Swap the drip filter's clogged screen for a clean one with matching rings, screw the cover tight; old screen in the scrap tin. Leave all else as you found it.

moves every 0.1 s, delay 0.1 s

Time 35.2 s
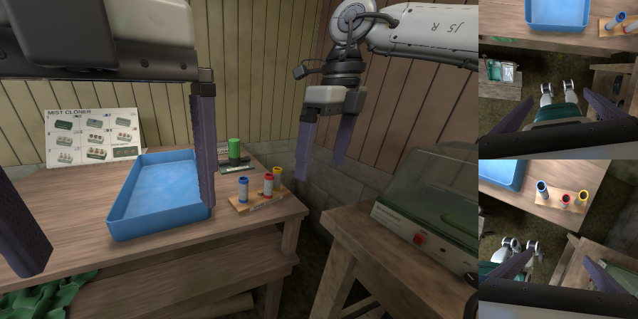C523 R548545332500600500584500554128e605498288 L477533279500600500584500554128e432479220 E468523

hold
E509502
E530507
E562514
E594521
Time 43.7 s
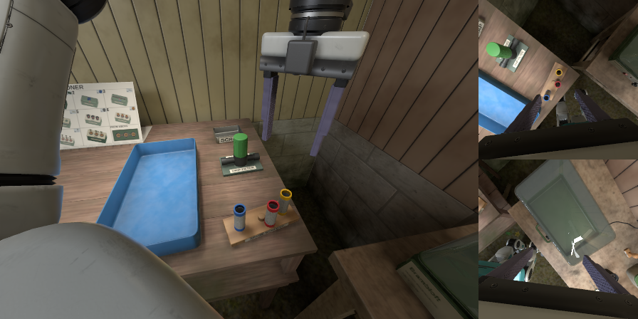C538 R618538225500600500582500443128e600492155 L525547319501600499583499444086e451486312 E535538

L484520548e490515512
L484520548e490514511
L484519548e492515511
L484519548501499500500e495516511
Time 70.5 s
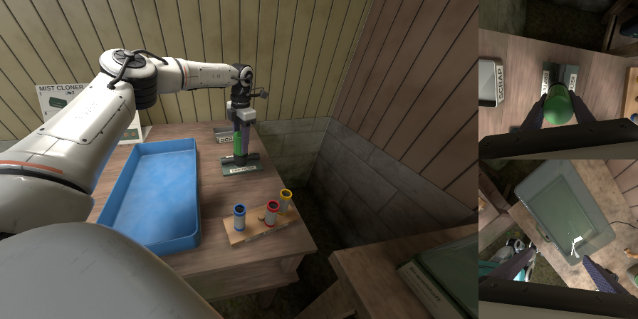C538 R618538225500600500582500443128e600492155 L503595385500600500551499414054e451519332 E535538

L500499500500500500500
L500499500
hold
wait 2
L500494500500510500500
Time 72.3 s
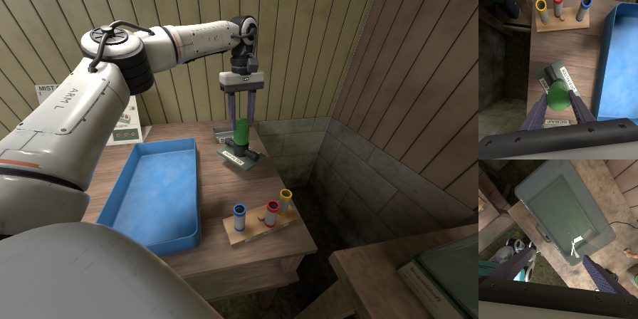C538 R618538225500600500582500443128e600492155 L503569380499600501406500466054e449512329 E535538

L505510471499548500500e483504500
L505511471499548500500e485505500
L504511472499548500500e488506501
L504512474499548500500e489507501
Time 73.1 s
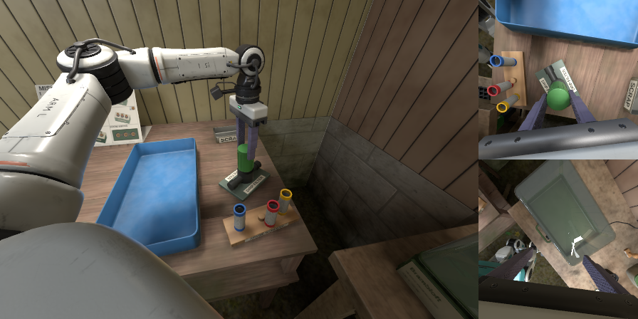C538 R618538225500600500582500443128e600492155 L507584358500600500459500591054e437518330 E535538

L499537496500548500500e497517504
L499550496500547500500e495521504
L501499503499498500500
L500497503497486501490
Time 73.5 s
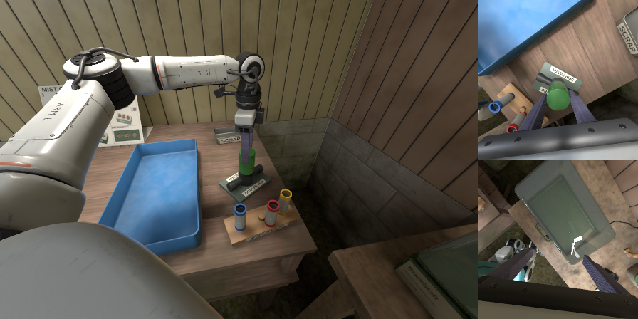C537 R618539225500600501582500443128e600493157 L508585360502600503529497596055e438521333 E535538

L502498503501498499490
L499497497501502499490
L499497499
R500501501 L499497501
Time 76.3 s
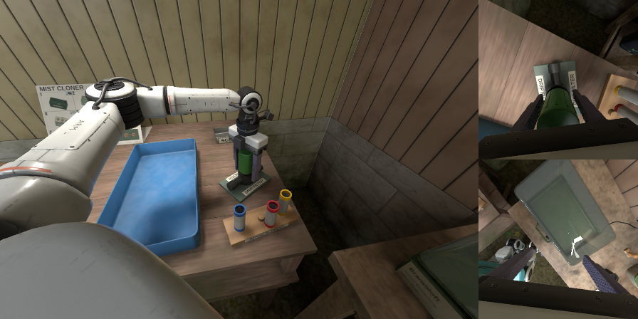C538 R618539225500600500582500443128e600492155 L508605359500600499569500427076e437532333 E535538

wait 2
L500499500500500500460
L500499500500500500460
L500500500500500500460
hold
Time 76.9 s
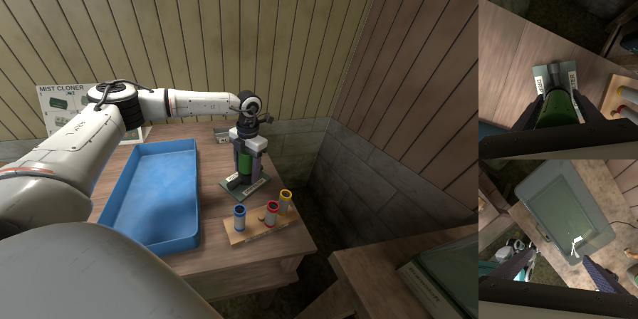C538 R618539225500600500582500443128e600492155 L508608359500600500568500427076e438533333 E535538

L500500500500500500460
L500500500500500500490
L500500500500500500490
L500500500500500500490
hold
L500496500
L500490500
L500486501500495500500
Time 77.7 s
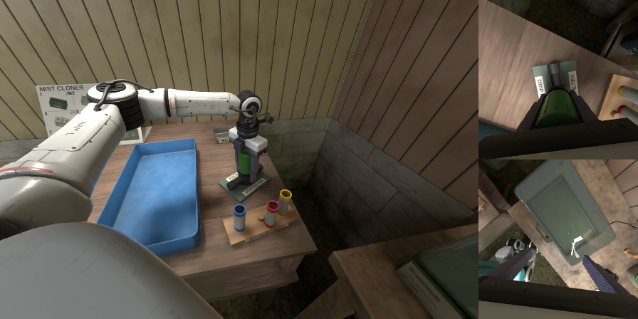C538 R618539225500600500582500443128e600492155 L508608359500600500568500427060e437533333 E535538

L501483503500489500500
L500484507500480500500
L499489510501471499500e502494500
L498494511501467500500e500495499
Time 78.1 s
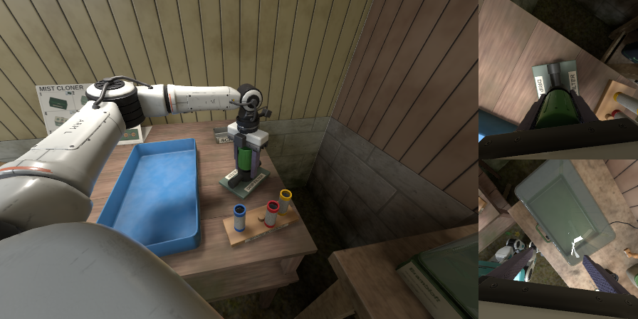C538 R618539225500600500582500443128e600492155 L507603361499600499580500440060e438531333 E535538

L497496512500467500500e503497500
L498496512500467500500e503498500
L498495511501466500500e502498500
L498496511501466500500e503498500
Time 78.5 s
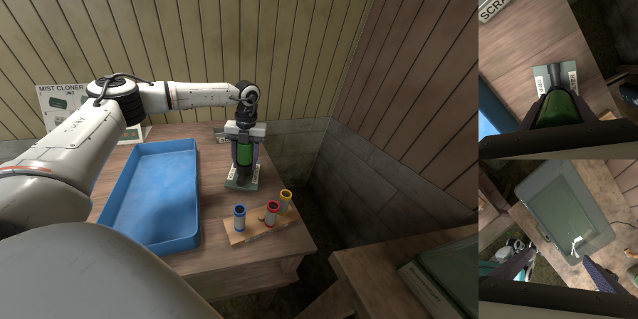C538 R618539225500600500582500443128e600492155 L506603366500600499599500487060e439530333 E535538

L498496511500466500500e504498500
L498496511500466499500e504499501
L498495511500466499500e504498501
L497495511500466500500e504497500
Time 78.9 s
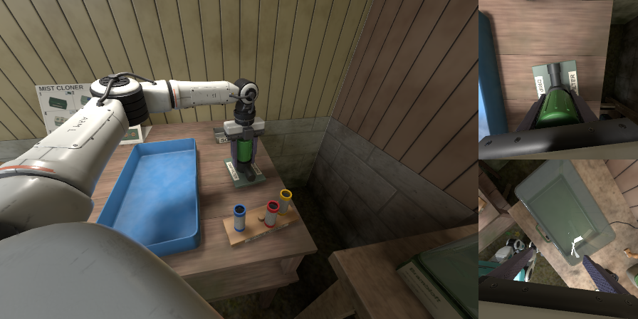C538 R618539225500600500582500443128e600492155 L505603371500600499592500539060e441530333 E535538

L498496511501467500500e504497500
L498496511501467500500e505500501
L498495511500466500500e505499500
L498496511500466500500e506498500
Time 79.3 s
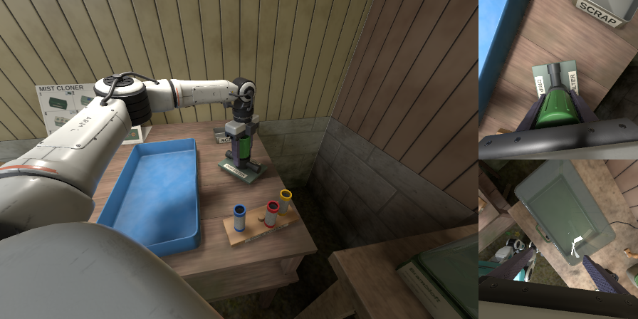C538 R618539225500600500582500443128e600492155 L504603376500600500560500580060e443530333 E535538

L498496512501466500500e506498500
L497496511501466500500e506499501
L498495511500467500500e507499500
L498495509500472500500e507498500
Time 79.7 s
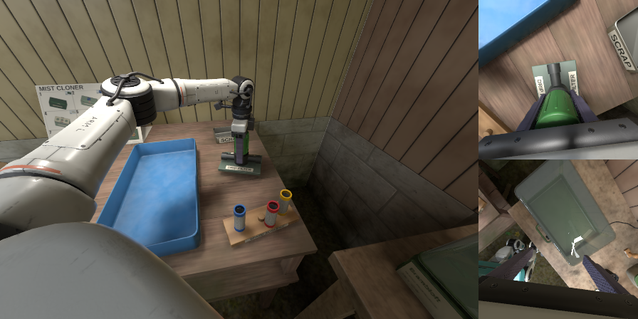C538 R618539225500600500582500443128e600492155 L503603382500600500511500599060e445530333 E535538

L499496507501478500500e504499500
L500495504501487500500e501499499
Le501500500
hold
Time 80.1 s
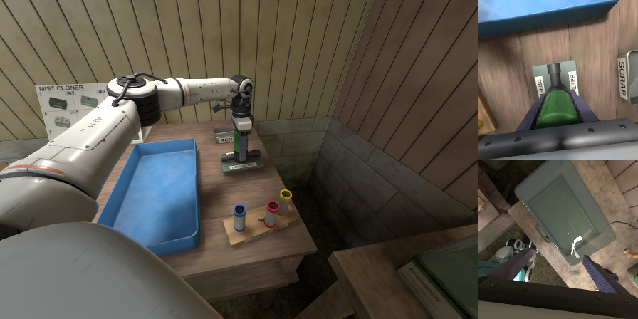C538 R618539225500600500582500443128e600492155 L503603385500600500478500598060e448530333 E535538

hold
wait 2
L499495499
L499494499500499500500
hold
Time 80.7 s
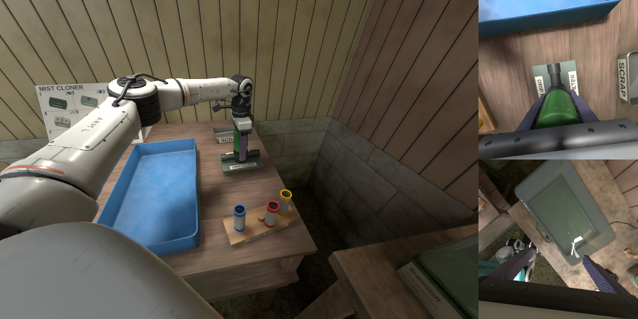C538 R618539225500600500582500443128e600492155 L502603385500600500477500597060e448530333 E535538

hold
hold
L500503499
L500509498
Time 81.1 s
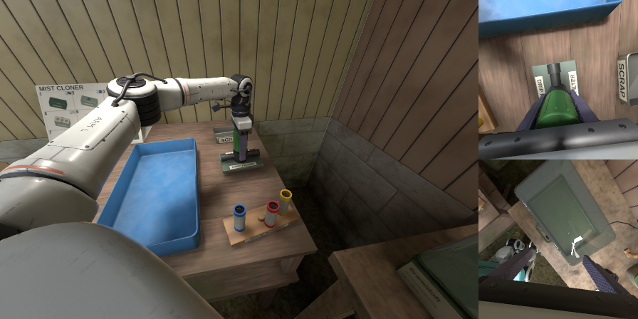C538 R618539225500600500582500443128e600492155 L502603385500600500476500597060e448530333 E535538

L500509498
L500505499
L500501499
hold
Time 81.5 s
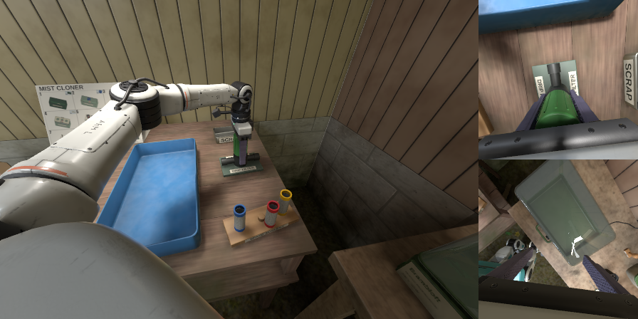C538 R618539225500600500582500443128e600492155 L502608385500600500476500597060e448533334 E535538

hold
L500496500
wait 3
L500500499500500500510
hold
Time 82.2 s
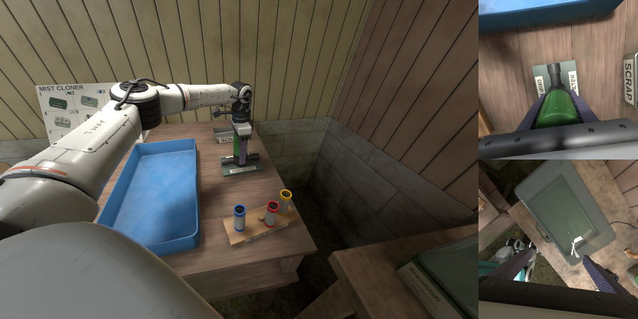C538 R618539225500600500582500443128e600492155 L502608385500600500476500597060e448533334 E535538

hold
hold
hold
hold
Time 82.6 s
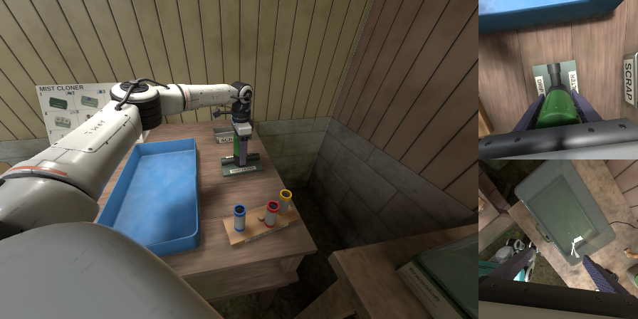C538 R618539225500600500582500443128e600492155 L503607385500600500476500597070e448533334 E535538

hold
hold
L500500500
L500495500500507500500
L499488500500516500500
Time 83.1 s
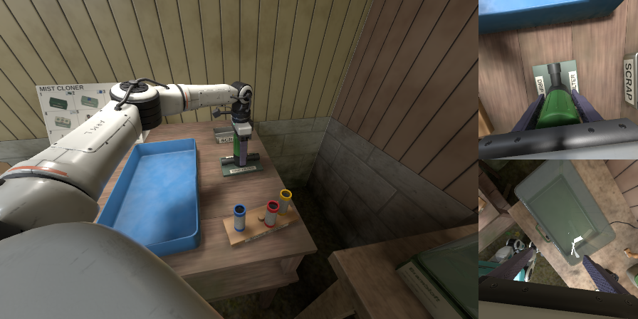C538 R618539225500600500582500443128e600492155 L502608385500600500476500597070e448533334 E535538

L499480501500524500500
L500476500500529500500
L500479500500526500500
L500484500500519500500
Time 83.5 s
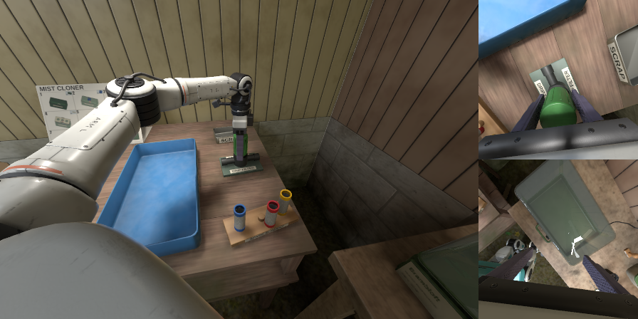C538 R618539225500600500582500443128e600492155 L502600385500600500509500600070e447530334 E535538

L500492500500511500500
L500497500
hold
hold
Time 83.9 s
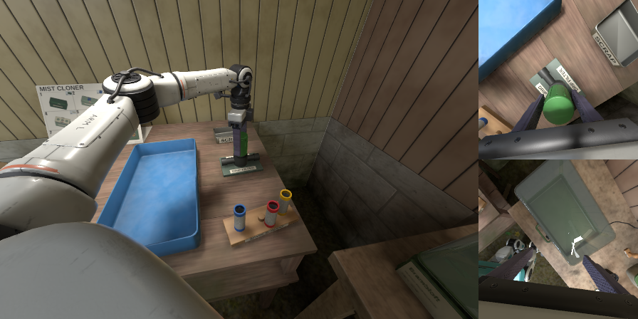C538 R618539225500600500582500443128e600492155 L502595385500600500528499596070e447529334 E535538

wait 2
L500501500
L501501501
L501501501
hold
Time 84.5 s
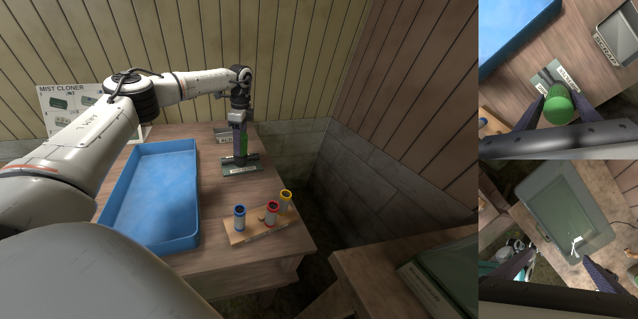C538 R618539225500600500582500443128e600492155 L502596385500600500528500596070e447529334 E535538

hold
L500500500500500500460
L500500500500500500460
L500500500500500500460
L500500500500500500460
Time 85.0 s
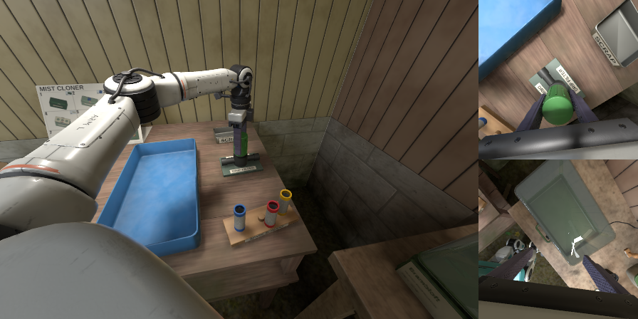C538 R618539225500600500582500443128e600492155 L502596385500600500528500596054e448529334 E535538

L500500500500500500490
L500500500500500500490
L500500500500498500490
L500500500500481500500
L500500500500459500500
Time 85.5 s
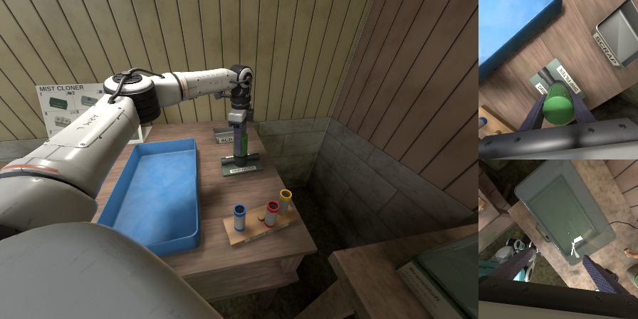C538 R618539225500600500582500443128e600492155 L502596385500600500527500596054e448529334 E535538

L500500500500448500500
L500500500500446500500
L500500500500445500500e501495499
L500500500500445500500
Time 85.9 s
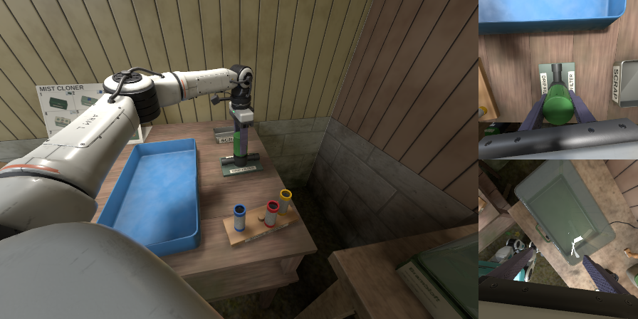C537 R618539225500600500582500443128e600492155 L502596385500600500457500591054e448528334 E535538

L500500500500445499500
L500499500500447499500
L500497500499464500500
L500494500500486500500
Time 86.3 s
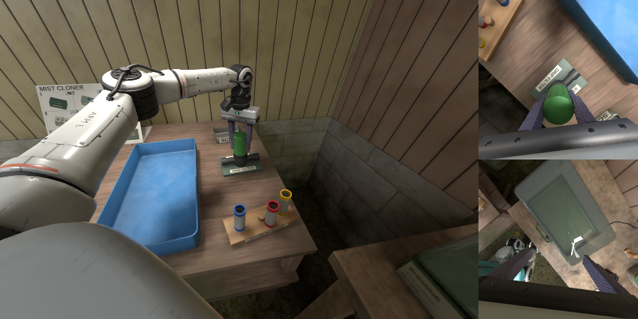C538 R618539225500600500582500443128e600492155 L502595385500600501405500530054e448527333 E535538

L500494500
L500497500500500500500
hold
hold
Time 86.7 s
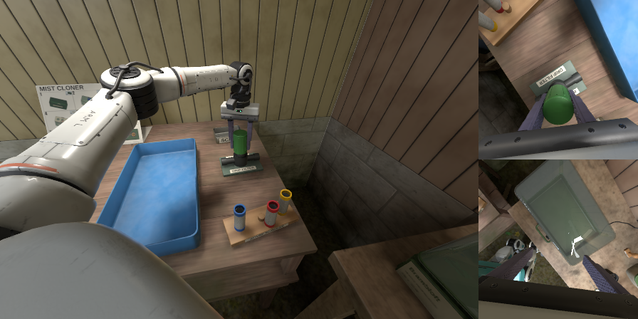C537 R618539225500600500582500443128e600492155 L502594385500600501402500517054e448526333 E535538

L500491500
L500481500500501500500
L500470500500508500500
L500462500500517500500
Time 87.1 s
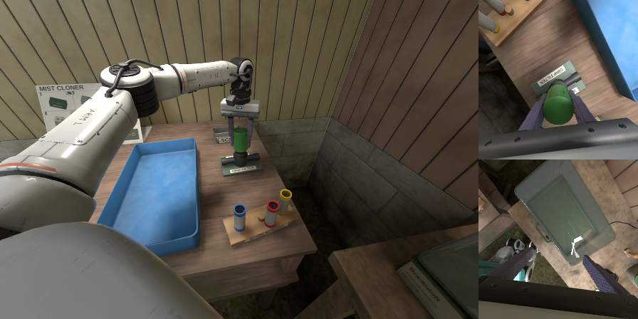C538 R618539225500600500582500443128e600492155 L503590385500600500402500518054e448524333 E535538

L500460499500529500500
L500463499500540500500
L501471495500544501500
L502481489500545501500
